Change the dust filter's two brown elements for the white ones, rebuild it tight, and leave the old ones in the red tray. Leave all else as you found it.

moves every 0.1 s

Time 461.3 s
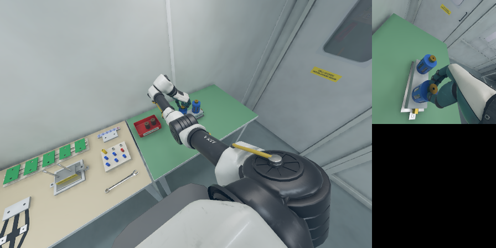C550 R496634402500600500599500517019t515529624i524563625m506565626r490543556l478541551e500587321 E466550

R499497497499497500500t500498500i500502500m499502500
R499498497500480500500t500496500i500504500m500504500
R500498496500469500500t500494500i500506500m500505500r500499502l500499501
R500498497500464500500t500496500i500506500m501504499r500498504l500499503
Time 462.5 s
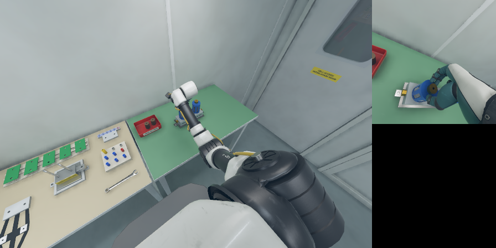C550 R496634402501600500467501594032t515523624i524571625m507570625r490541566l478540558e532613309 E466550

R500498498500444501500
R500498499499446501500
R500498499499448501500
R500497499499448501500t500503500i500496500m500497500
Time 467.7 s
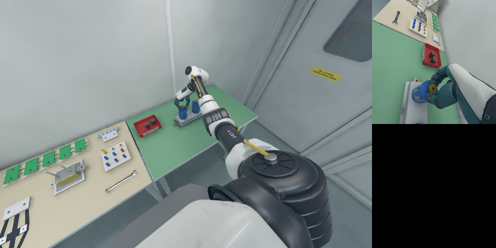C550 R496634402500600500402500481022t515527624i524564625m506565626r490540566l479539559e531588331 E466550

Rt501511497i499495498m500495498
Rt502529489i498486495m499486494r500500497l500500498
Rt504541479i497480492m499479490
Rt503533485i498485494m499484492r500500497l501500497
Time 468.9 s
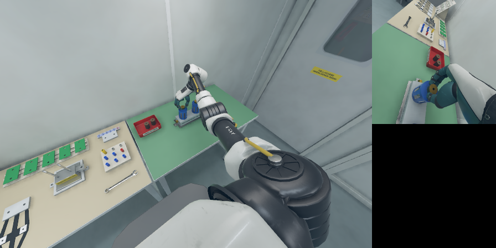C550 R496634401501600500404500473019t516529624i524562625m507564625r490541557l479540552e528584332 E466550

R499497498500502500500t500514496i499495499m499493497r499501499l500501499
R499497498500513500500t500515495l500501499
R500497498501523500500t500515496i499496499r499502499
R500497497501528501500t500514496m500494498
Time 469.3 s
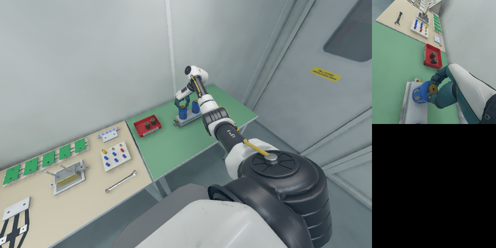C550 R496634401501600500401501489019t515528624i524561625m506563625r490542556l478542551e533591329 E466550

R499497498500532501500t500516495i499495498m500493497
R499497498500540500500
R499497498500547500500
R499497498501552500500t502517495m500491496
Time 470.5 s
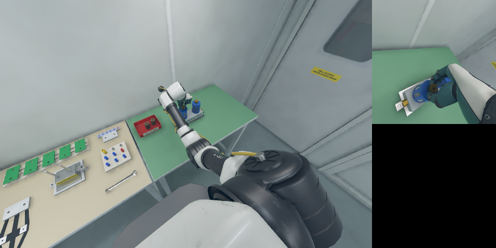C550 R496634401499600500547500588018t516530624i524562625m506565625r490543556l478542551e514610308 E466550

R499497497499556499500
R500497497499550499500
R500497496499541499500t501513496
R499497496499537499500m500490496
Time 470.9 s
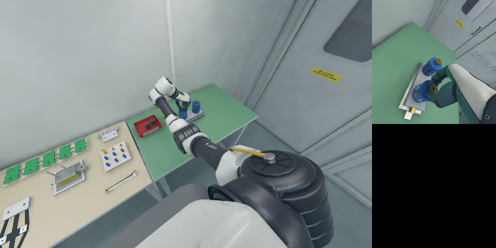C550 R496634402500600501593500538019t516530624i523563626m506565626r490543556l478542551e503596317 E466550

R499497496499528500500t500507498i500496499m500495498
Rt499500500i500499500m499500500
R499497496498495500500t500498500i500502500m500502500
R499498496498478500500t500496500i499504500m500504500
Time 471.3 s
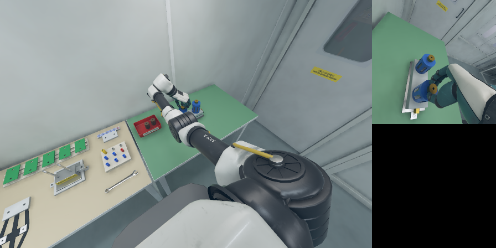C550 R496634402500600501598500517022t515529624i524564626m506567626r490543556l478542551e500588321 E466550

R500498495499468499500t500494500i499507499m500505499r500499502l500499501
R500499496500461500500r501497503l501497503
R500499498500453500500i500504499m500501499r500498506l500499504
R500499499500447500500i500501500r500499504l500499503
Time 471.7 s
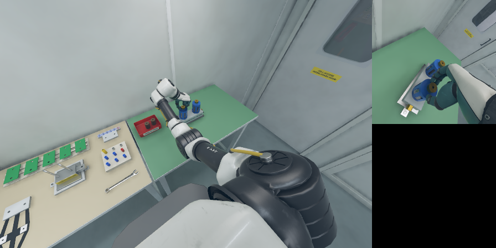C550 R496634401500600500574500567033t515523624i523571625m506571625r490540559l478540554e508604312 E466550

R501498498500445500500i501499500m500499500r500500503l500501504
R501498498500443500500r500500502l501499504
R500498498500443500500r500500502l501499504
R500498498500443500500r500500502
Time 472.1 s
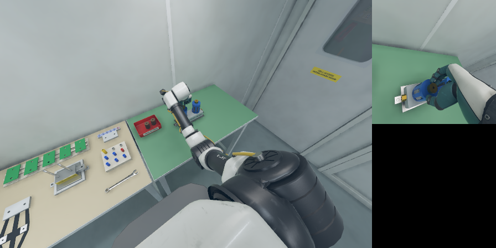C550 R496634401501600499503501600032t515523624i524571625m506570625r490540563l479539558e523613307 E466550

R500498499500443501500r500500502
R500498499500444501500r500500502
R500498499500445501500
R500498499499446501500r500500501
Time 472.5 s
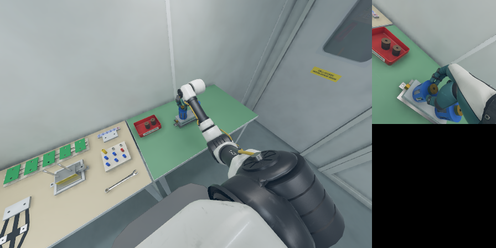C550 R496634401501600501430501571032t515523624i524570625m506570625r490540565l479539560e539609314 E466550

R500497499499447501500
R500497499499449501500t500504500i500496500m500496500
R500497499499457501500
R500497499499466501500t500504500i500496500m500496500
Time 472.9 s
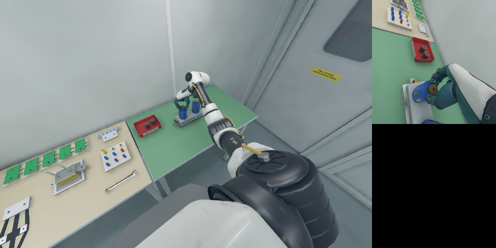C550 R496634401501600500400501508027t515526624i524568625m506567625r490540566l479539560e537597325 E466550

R500497498499470500500t500504500i500496500m500496500
R500497497500473500500t499499500i500496500
R499497497500485500500t500512497i499496499m500495498r500500499l500500499
R500497498500499500500t503532487i498487495m499487493r500500497l500500498
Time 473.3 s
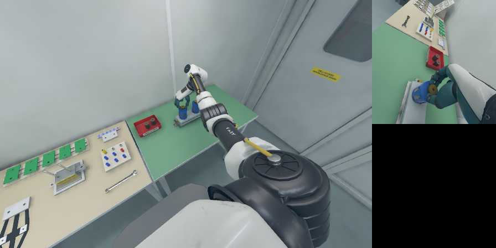C550 R496634401500600500404500474021t516527624i524563625m506564625r490540566l479539559e529585332 E466550

R500497498500514500500t503535485i497487495m499486493l501500497
R499497498501525500500t503536483i498486494m500484492r500500497
R499497498501530500500t503537482i497485494m500483492r500500497l501501497
R498497498500535500500t503535483i498485494
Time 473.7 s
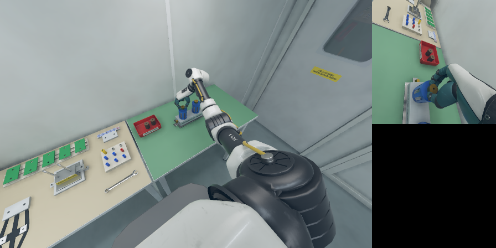C550 R496634401500600500400500502017t516531623i524561624m507564624r490540562l479539556e536595326 E466550

R498497498500543500500t503532485i498487495m499484493r500500497l500500498
R499497498501549500500t503529488i498489496m499486494r500501497l500500498
R499497498501552500500t502527489i498490496l500500498
R499497498500554500500t502523491i498491497m500488495r500501498l500501498
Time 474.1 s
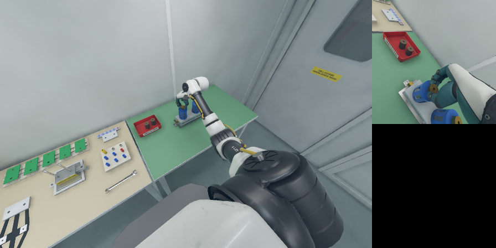C550 R496634401500600500423500564017t516531623i523562624m505564625r490541558l479540553e541608315 E466550

R499497499500555500500t502521492i499492497m501489495r500501498
R499497498501557499500t502519493l500501499
R499497498500557499500t502520493r499501499l500501499
R500498498500558499500t502522492i499490497m499486494r499501499
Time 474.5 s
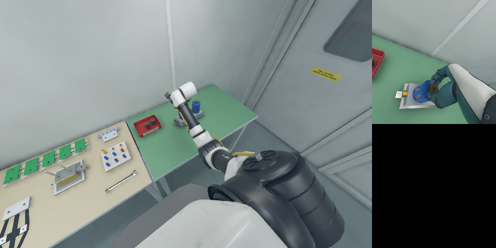C550 R496634401499600500492500600018t515531623i523563624m507566625r490541557l478541552e526614307 E466550

R500497498500558499500t503527489i498487495m499483492r499502499l500501499
R500497498499557498500t504530487i498486495m499482492
R500497498499557498500i497485495
R500497497499556498500
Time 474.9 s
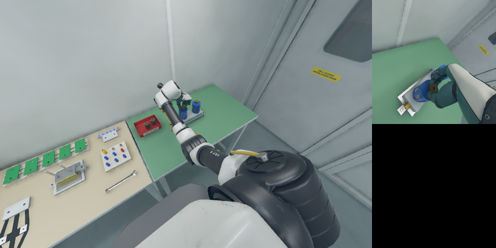C550 R496634402499600500567501574017t516532623i524563624m507565625r489543556l478542551e510606310 E466550

R500497497500548499500i497486495
R500497496499539499500t503528488
R500497496499534500500t503524491i498488496m498485494
R500497496499523500500t501511496i499494498m499493497
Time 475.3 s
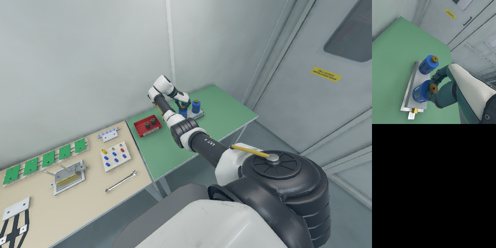C550 R496634402499600501597500522018t516531623i523563624m506565625r489543556l478542551e501590320 E466550

Rt500499500i500501500m501500500
R499497495499491499500t500498500i500503500m501503500
R499497495499475499500t500496500i500504500m501504500
R500498496499466499500i500503500m500504500
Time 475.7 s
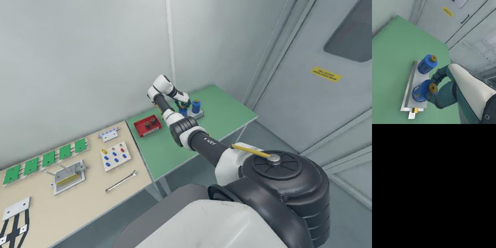C550 R496634401500600501595500530024t516529623i524567625m507568625r489543556l478542551e501593318 E466550

R501498497499461500500
R500499498499453500500m500500499
R500499499500446500500m500498500
R500499499501443500500
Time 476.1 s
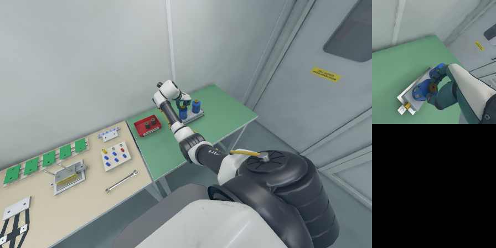C550 R496634401500600499557501582028t516526623i524569625m507570624r489543556l478542551e511608309 E466550

R501498498501443500500t500498500i500499500m500499500r500499501l500500501
R500498498500442500500t499498500r500498504l500499503
R500498498500442500500m500501500r500498502l501498502
R500498498500443501500r500500502l501499502
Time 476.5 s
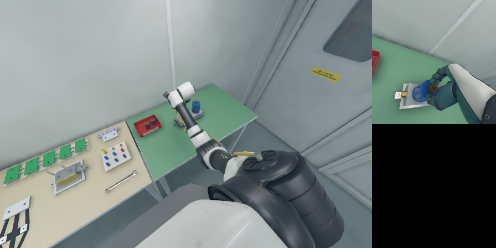C550 R496634401501600500478500598029t516525623i524568625m507569625r490541559l478541553e529614308 E466550

R500498498499444501500i500501500r500500502l501499502
R500498499499445501500r500500503
R500497499499446501500t500499500r500499503l501499502
R500497499499448501500t500499501i500501501r500499503l501499502
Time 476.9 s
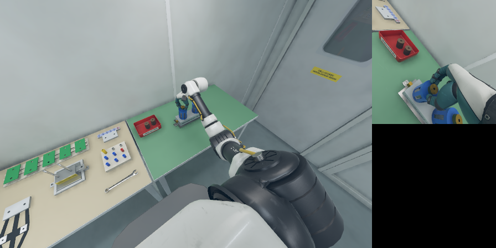C550 R496634401501600500415501553030t515524623i524569625m507570625r490541561l479540555e541606317 E466550

R500497500499451501500t500506501i500497501m499496501r500499505l500499504
R500498499499459501500t500508500i500496500
R500497499500467501500t500504500i500494500m499495500
R500497498500470500500t499499500i500495500m500494500
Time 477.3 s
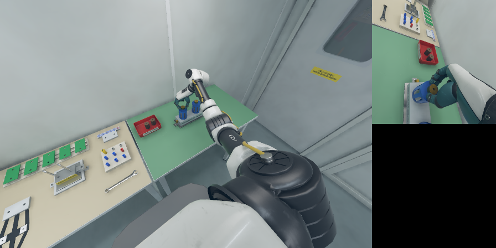C550 R496634401500600500400500495023t516528624i524565625m506566626r490540566l478538559e534593328 E466550

R499497498500475500500t500509498i499496499m500495498r500500499l501501500
R499497498499486500500t502528489i498488495m500488494r500500497l501501498
R500497498500495500500t505545477i497480491m499482490
Rt505548473i497478490m499479489r500500497l501500497
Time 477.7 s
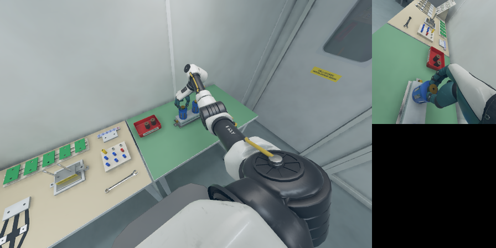C550 R496634401500600500404500472017t518530624i523562625m506563624r490540564l479539558e528583333 E466550

Rt504548472i496476489m499477488r500500497
R498496497500501500500t503545475i496477490m499478489l501500498
R499497497500506500500t503542478i494481492m498480490r500500497l500500498
R497496499501513500500t501534484i494492497m503483492l500500498
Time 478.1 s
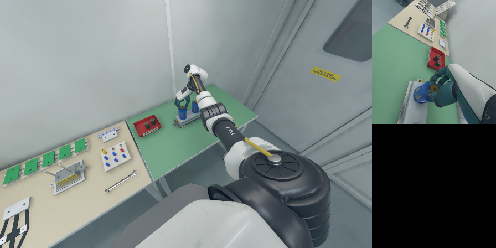C550 R496634401500600499403500474010t520535623i523557623m499562624r490540561l479539555e529586332 E466550

R497497501501523500500t496524490i498493497m506487494r500501497l500500498
R498497501500531500500t494518493i499495498m503489495r500501497l500501498
R498497500500536500500t493514495i499497499m502491496l500501498
R498497501501538500500t494511496i499499500m502491497r500501498
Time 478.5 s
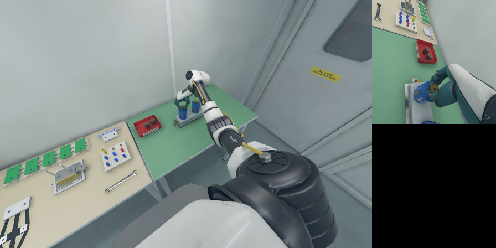C550 R496634401501600499401501513014t516533624i524557624m505566625r490541557l478540552e538598325 E466550

R498497501501538500500t497511496i499501500m501491497l500501499
R498497502501538500500t500515495i499501500m500487495r500502499
R499497503501538500500t502520493i499499499m500484493l500501499
R499497503501538500500t504526490i498496499m499480492
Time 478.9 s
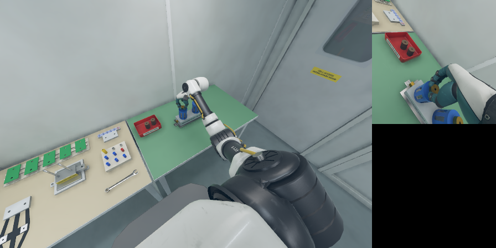C550 R496634401500600499421501561014t513532624i524556623m506567626r490542556l478541551e541608316 E466550

R500497502501538500500t504529487i498495498m499479490
R501497502501539500500t506530487i498495498m499478490
R502497502501539499500t507529488i499496499
R503497502501538499500t508528489i499498500m500480492
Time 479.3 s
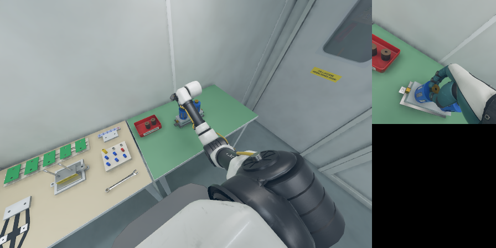C550 R495634401499600499463500593013t510533623i523553623m506568626r490543556l478542551e533613309 E466550

R504496502501531499500t510526490i499500500m499482493
R505497501501521499500t511522493i500504501m498483494
R501498499500498500500t513518494i500506501m498484494
Rt504513496
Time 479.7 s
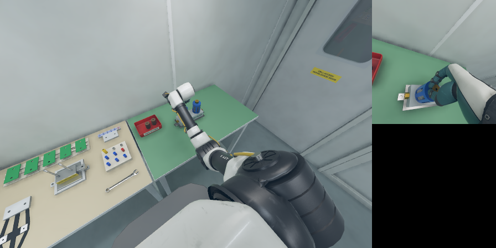C550 R495634401499600500486500599008t518538623i523554623m507568626r490543556l478542551e528614308 E466550

Rt500511496i500502501
Rt497510496i499497499
hold
Rt497509497i500498499m499487495
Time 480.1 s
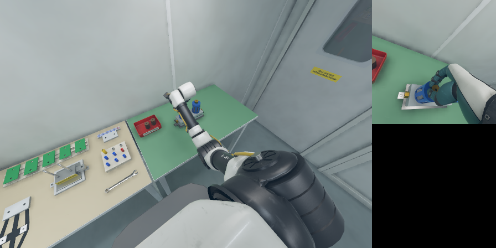C550 R494634401499600500482500598009t519537623i522557624m507567626r490543556l478542551e528614307 E466550

R505498499500500499500t499504499i500499500m499495498
R509498500500498498500t501500500i500501500m500501500
R509498500501498498500t501498500i500504501m500503500
Rt499496500i500505500m500505500
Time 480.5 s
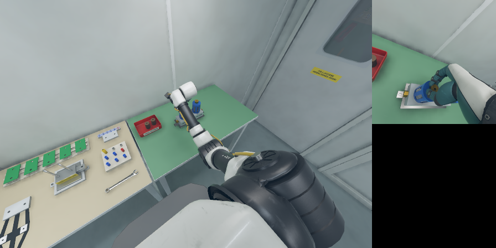C550 R496634401500600500479500598014t522535623i523560624m507569626r490543556l478542551e530614308 E466550

Rt496489500i500510500m500506499r500500503l500499503
Rt494487500i500510500m499504499r500499504
Rt493488501i500509501m499499500r500498507l501498506
R500494499t497488501i500512501m499504500l500499504
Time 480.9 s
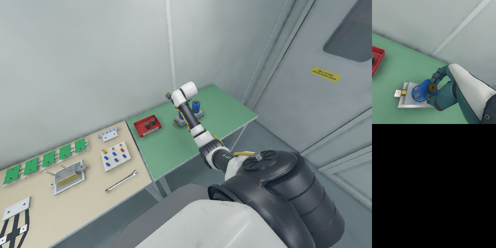C550 R497634401500600500479500598035t516522624i524571625m507574625r490541560l478540554e529614308 E466550

R499483498t499482501i500519500m500516500r500500503l500500503
R502473497500500500500i500515500r500500502l500500502
R511468495m500510500r500500502
R522466491
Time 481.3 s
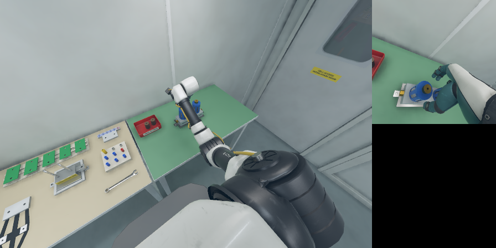C550 R498626401500600500479500598068t515506625i524589625m506589625r490541564l478540558e531612310 E466550

R535460487500499500500r500500502l501500501
R541458484
R543458483
R539465484
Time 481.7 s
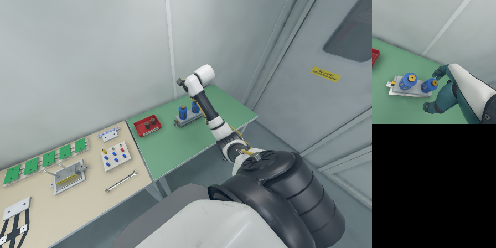C550 R514610395500600501479499598070t515504624i524589625m506589626r490541566l479540559e551607314 E466550

R530476487
R518488491
R508494495
hold
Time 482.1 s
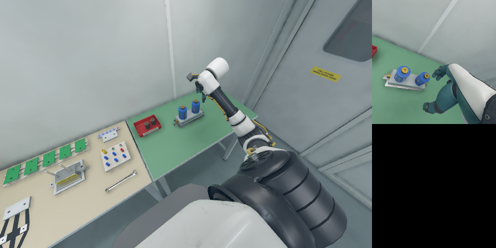C550 R523603392500600500479500598070t515504624i524589625m506589626r490541566l479540559e569599314 E466550

hold
R498499500
hold
hold
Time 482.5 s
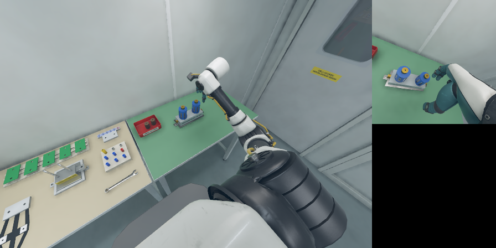C550 R523603392500600500479500598070t515504624i524589625m506589626r490541566l479540559e569599314 E466550

hold
hold
hold
hold
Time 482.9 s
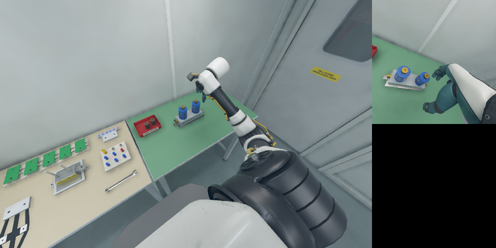C550 R523603392500600500479500598070t515504624i524589625m506589626r490541566l479540559e569599314 E466550

hold
hold
hold
hold
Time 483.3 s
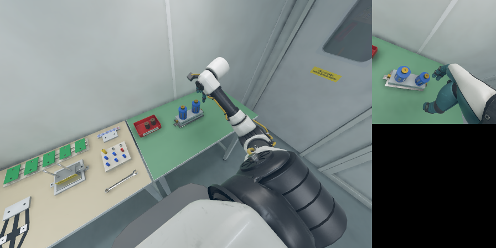C550 R523603392500600500479500598070t515504624i524589625m506589626r490541566l479540559e569599314 E466550

done
